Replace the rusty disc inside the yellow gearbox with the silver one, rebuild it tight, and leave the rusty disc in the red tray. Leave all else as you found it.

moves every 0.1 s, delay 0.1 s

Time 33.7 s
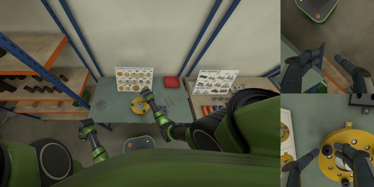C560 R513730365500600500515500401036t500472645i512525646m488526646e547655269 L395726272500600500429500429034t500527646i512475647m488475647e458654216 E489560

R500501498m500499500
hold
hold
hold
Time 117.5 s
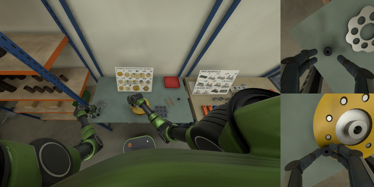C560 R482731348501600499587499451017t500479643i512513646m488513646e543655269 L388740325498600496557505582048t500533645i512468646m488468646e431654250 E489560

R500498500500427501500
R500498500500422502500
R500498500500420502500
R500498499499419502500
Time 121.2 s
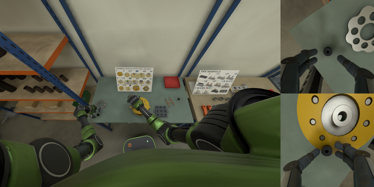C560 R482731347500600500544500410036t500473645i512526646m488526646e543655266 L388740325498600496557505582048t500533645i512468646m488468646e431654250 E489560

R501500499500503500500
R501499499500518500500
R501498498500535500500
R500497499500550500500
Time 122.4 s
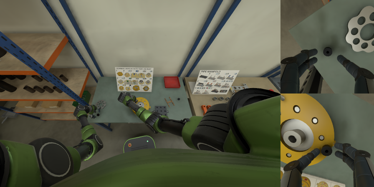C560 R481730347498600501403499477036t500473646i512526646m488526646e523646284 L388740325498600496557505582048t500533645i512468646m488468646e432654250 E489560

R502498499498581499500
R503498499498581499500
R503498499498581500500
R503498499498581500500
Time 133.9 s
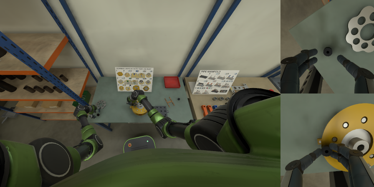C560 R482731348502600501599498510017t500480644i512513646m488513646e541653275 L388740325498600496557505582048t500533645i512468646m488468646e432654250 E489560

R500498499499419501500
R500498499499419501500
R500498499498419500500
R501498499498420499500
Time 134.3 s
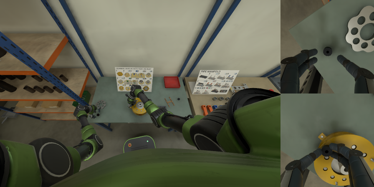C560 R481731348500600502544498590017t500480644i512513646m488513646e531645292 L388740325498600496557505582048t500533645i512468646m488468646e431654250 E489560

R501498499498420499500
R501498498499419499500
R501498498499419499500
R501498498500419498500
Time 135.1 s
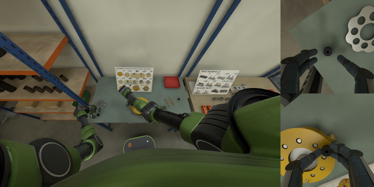C560 R481731348498600500403498524017t500480644i512513646m488513646e518641292 L388740325498600496557505582048t500533645i512468646m488468646e432654250 E489560

R502498498501419499500
R502498498502419499500
R502498499502419499500
R502498499502419499500
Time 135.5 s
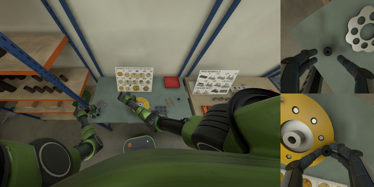C560 R481731347499600498420498439017t500480644i512513646m488513646e527649279 L388740325498600496557505582048t500533645i512468646m488468646e431654250 E489560

R502498499502418500500
R502498499502421500500
R502498499503427501500
R502498499503434501500t500527487i500477489m500478490
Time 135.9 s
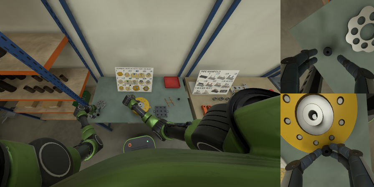C560 R481731347500600497486497401017t500480644i512513646m488513646e536653271 L388740325498600496557505582048t500533645i512468646m488468646e431654250 E489560

R501498499503449501500t500512496i500490496m500490496
R501498500502465501500t500499500i500501500m500501500
R501498500502481501500t500498500i500502500m500502500
R501499500501491501500t500498500i500503500m500503500
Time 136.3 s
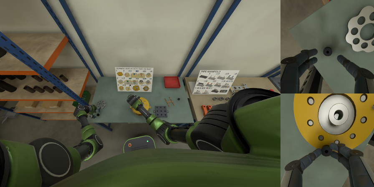C560 R481730347501600500541499409021t500477644i512515647m488515646e543655267 L388740325498600496557505582048t500533645i512468646m488468646e431654250 E489560

Rt500497500i500503500m500503500
Rt500494501i500510500m500510500
Ri500509500m500509500
R501499499t500498501
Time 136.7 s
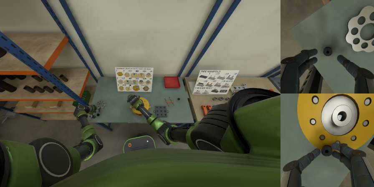C560 R482730348500600500544500410034t500472645i512523647m488523646e543655266 L388740325498600496557505582048t500533645i512468646m488468646e431654250 E489560

R501499499500507501500t500502500
R501498499500523500500t500502500i500501500
R501498499500540500500
R500497499500555500500
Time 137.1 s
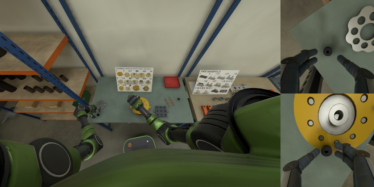C560 R482730347500600499526499403035t500473645i512526646m488526646e542655267 L388740325498600496557505582048t500533645i512468646m488468646e431654250 E489560

R500497500501566500500
R499496501501574500500
R500497501501577499500
R500497501501579499500
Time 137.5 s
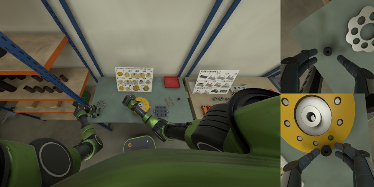C560 R481730347499600499451499413035t500473645i512526646m488526646e533652273 L388740325498600496557505582048t500533645i512468646m488468646e431654250 E489560

R501498501500579498500
R501498500500579499500
R502498500499578499500
R502498499499578499500
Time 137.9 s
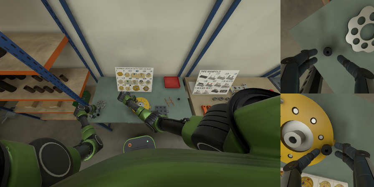C560 R481730348498600501404499471035t500473645i512526646m488526646e525647282 L388740325498600496557505582048t500533645i512468646m488468646e432654250 E489560

R502498499498579499500
R502498499498579499500
R503498499498579500500
R503498498498579500500
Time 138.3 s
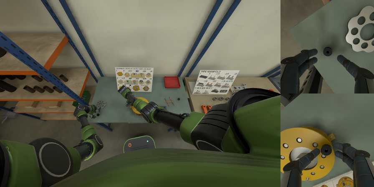C560 R481730348500600502423499563035t500473645i512526646m488526646e518638297 L388740325498600496557505582048t500533645i512468646m488468646e432654250 E489560

R502498498498579501500
R502498498498579501500
R502498498499579501500
R502499498499579501500
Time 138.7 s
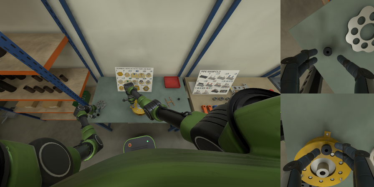C560 R482729348501600501488499599035t500473645i512526646m488526646e523639298 L388740325498600496557505582048t500533645i512468646m488468646e432654250 E489560

R501499498499579502500
R501499498500579502500
R500499497500579502500
R500499497500579502500
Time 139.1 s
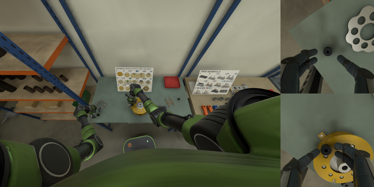C560 R482730348503600500576498565035t500473645i512526646m488526646e535649287 L388740325498600496557505582048t500533645i512468646m488468646e431654250 E489560

R500500498501579503500
R500501498501577503500
R500501499502574502500
R499500499502565502500t500504500i500495500m500496500
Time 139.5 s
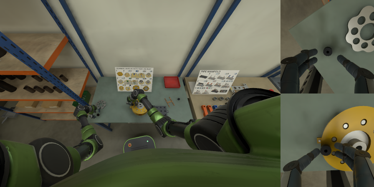C560 R482730347502600498599498485035t500473645i512526646m488526646e542654273 L388740325498600496557505582048t500533645i512468646m488468646e431654250 E489560

R498499500502547502500
R498499500502528502500t500499500m500496500
Ri500495500m500496500
R500500499501506501500i500495500m500496500
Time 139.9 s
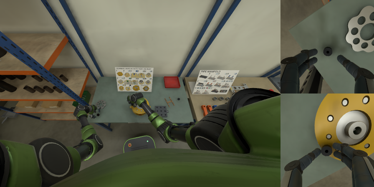C560 R482730348500600499584499446030t500474645i512520646m488521646e544655269 L388740325498600496557505582048t500533645i512468646m488468646e431654250 E489560

R501500499501502500500i500495500m500496500
Ri500495500m500496500
Ri500495500m500496500
Ri500499500m500496500
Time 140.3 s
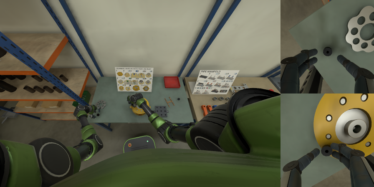C560 R481730348500600500583500444026t500473645i512516647m488516646e544655268 L388740325498600496557505582048t500533645i512468646m488468646e431654250 E489560

Ri500501499m500496500
Rm500496500
Rt500507498i500493498m500495498
Rt500519493i500483494m500487494
Rt500530487i500475489m500477489
Rt500530485i500473487m500475487
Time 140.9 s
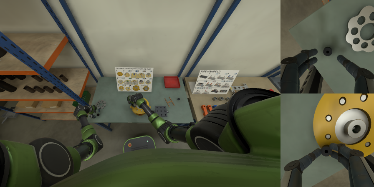C560 R482731347500600500583500444017t500479643i512513646m488513645e544655268 L388740325498600496557505582048t500533645i512468646m488468646e431654250 E489560

Rt500530485i500473486m500475487
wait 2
R501498499500481501500
R501498500500461500500
R501498500500443500500
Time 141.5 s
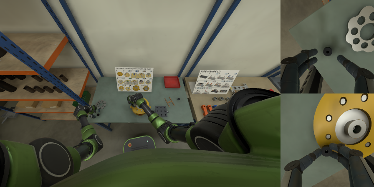C560 R482731347501600500585499447017t500479643i512513646m488513645e544655268 L388740325498600496557505582048t500533645i512468646m488468646e431654250 E489560

R500498500500432501500
R500498500500426502500
R500498500499422502500
R500498499499421501500
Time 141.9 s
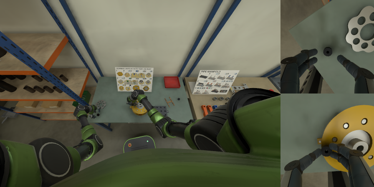C560 R482731348502600501599498513017t500479643i512513646m488513645e540653277 L388740325498600496557505582048t500533645i512468646m488468646e431654250 E489560

R500498499498421501500
R500498499498421500500
R500498499498421500500
R500498498498421500500
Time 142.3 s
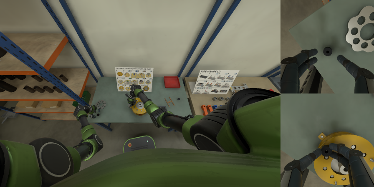C560 R482731348500600502554498584017t500479643i512513646m488513645e532646291 L388740325498600496557505582048t500533645i512468646m488468646e431654250 E489560

R500498498498421499500
R501498498499421499500
R501498497499421498500
R501498497500421498500
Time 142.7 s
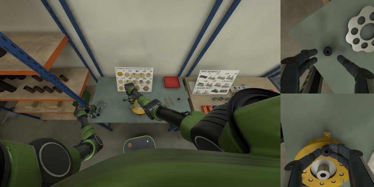C560 R481730348499600501459498591017t500479643i512513646m488513645e520637299 L388740325498600496557505582048t500533645i512468646m488468646e432654250 E489560

R501498497500421498500
R502498497500421498500
R502499498500421498500
R502499498501421499500
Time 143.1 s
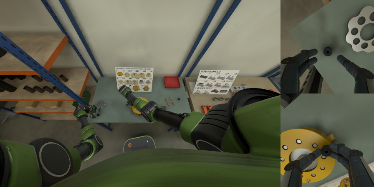C560 R481730348498600500407499538017t500479643i512513646m488513645e518639294 L388740325498600496557505582048t500533645i512468646m488468646e432654250 E489560

R503499498501421499500
R503499498502421499500
R503499498502421499500
R503498499502420499500
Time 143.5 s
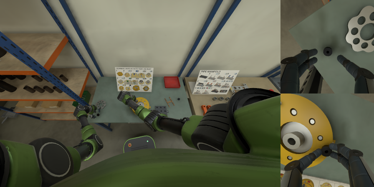C560 R481730347499600498417498444017t500479643i512513646m488513645e528649279 L388740325498600496557505582048t500533645i512468646m488468646e432654250 E489560

R503498499502420500500
R503498499502423500500
R502499500502428501500
R502499500503436501500
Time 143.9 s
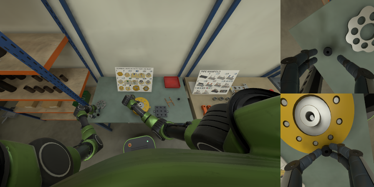C560 R481730347500600498479498402017t500479643i512513646m488513645e536653271 L388740325498600496557505582048t500533645i512468646m488468646e431654250 E489560

R501498501503455502500
R501498501
hold
Rt500529486i500472486m500475488
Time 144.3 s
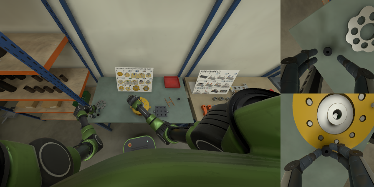C560 R481730347500600500537500407017t500479643i512513646m488513645e542655267 L388740325498600496557505582048t500533645i512468646m488468646e431654250 E489560

hold
hold
R501492500500500500500
R500485499500501500500
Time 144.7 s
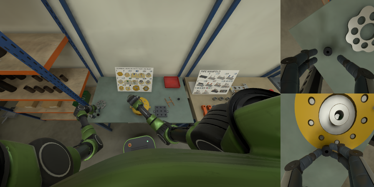C560 R481730348500600500538500407017t500480643i512513646m488513646e543655267 L388740325498600496557505582048t500533645i512468646m488468646e431654250 E489560

R498480493500504500500
R495480485499509500500
R489488472499518500500
R484497462498526499500
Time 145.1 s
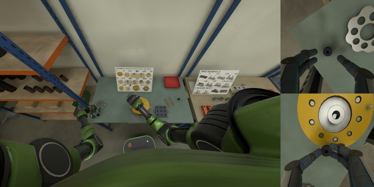C560 R480724345500600500533500405017t500479643i512513646m488513646e543655264 L388740325498600496557505582048t500533645i512468646m488468646e431654250 E489560

R480509454498531499500
R478518452498533499500
R479530454498532500500
R482540459498529500500i500471484
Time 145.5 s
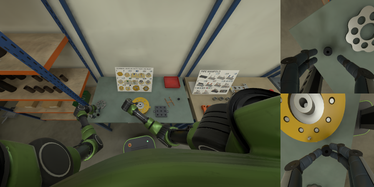C560 R474728331500600497500497400017t500479643i512513646m488513646e540655263 L388740325498600496557505582048t500533645i512468646m488468646e431654250 E489560

R487547469499522500500
R492548479499515500500
R497540488
R499529494t500522491i500478489m500481491
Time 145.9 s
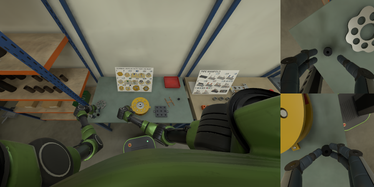C560 R469742321500600496476496403017t500479643i512513646m488513646e533654266 L388740325498600496557505582048t500533645i512468646m488468646e432654250 E489560

R500516498t500508498i500492497m500493498
R501507499t500499500i500501500m500501500
Rt500498500i500502500m500502500
Rt500497500i500503500m500503500
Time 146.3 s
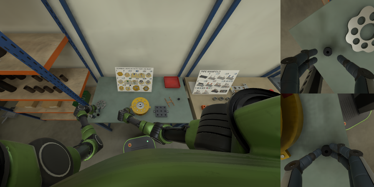C560 R469748321500600496474496403020t500477644i512515646m488514646e532653267 L388740325498600496557505582048t500533645i512468646m488468646e431654250 E489560

Rt500497500i500503500m500504500
Ri500503500
Rt500498500i500505500m500505500
R501499499t500499501i500507500m500507500
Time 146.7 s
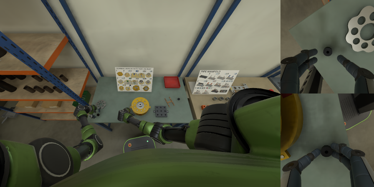C560 R469748321500600495474496403027t500474644i512518646m488518646e531653267 L388740325498600496557505582048t500533645i512468646m488468646e431654250 E489560

Rt500501501
Rt500501501
Ri500502500
Rt500500501
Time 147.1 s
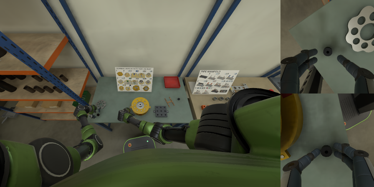C560 R469748321499600496475496403033t500475645i512525646m488524646e532653267 L388740325498600496557505582048t500533645i512468646m488468646e431654250 E489560

Ri500501500
hold
Rt500499500
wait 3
R501500500
hold
Rt500499501
hold
hold
R502491500 L505491500500501500500
R502481500 L512483501500503500500
R506463501500501501500 L529477505500507500500
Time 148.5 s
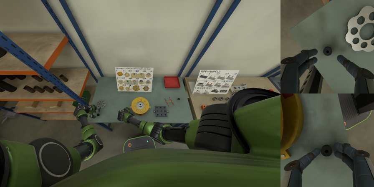C560 R469747321500600496475496403034t500474646i512525646m488525646e532653267 L388739325498600496557505582048t500533645i512468646m488468646e432654250 E489560

R512450503500503500500t500496499i500504500m500504500 L547477508501511500500
R527445508500507500500t500488499i500512500m500513500 L563481511501515500500
R541448514500512500500t500480499i500520500m500521500 L572486512501518499500
R555462520500516500500t500481500i500520500m500520500 L576490514500519499500
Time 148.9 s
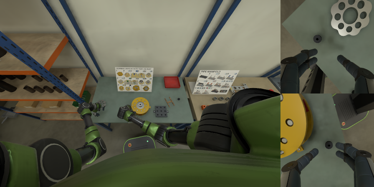C560 R475730323499600496469496405054t500463645i512534647m488535647e541655262 L406732329497600497569504572048t500533645i512468646m488468646e439656245 E489560

R563476524501518500500 L577492514500520499500
R568488526501519499500 L577493514501520499500
R570495527501520499500 L577492514501520499500
R570498527501521499500 L578493514501519498500
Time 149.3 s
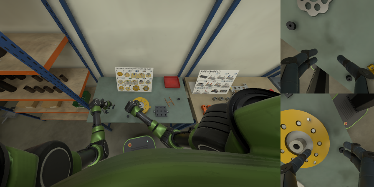C560 R493724330498600497452496412080t500451645i512548647m488548646e548656259 L427730333497600498582504558048t500533645i512468646m488468646e441656244 E489560

R571499526501521499500 L578492514501519498500
R571499527501521498500 L578492514501519498500
R571500526501520498500 L577492515501520498500
R571500527501520498500 L577492515500520498500
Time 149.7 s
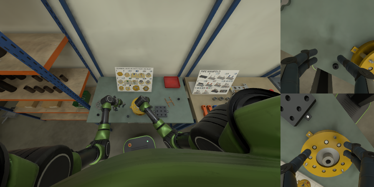C560 R518724340498600498431497428080t500451645i512548647m488548646e552657256 L455727338497600499593503536048t500533645i512468646m488468646e444656247 E489560

R570500527501520499500 L577493515500520498500
R570500528501521499500 L578492515500519498500
R570499528501521498500 L577492514500519498500
R571499527501521498500 L575493514500519498500
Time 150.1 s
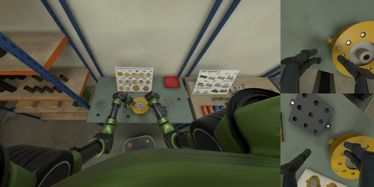C560 R541724349498600499416497445080t500451645i512548647m488548646e552657258 L480725343498600500599502515048t500533645i512468646m488468646e449654257 E489560

R571499527501520498500 L570494513500518498500
R571500527501520498500 L557498510501514499500
R570500527501520498500 L541502507501510499500
R567501526501520498500 L523504503
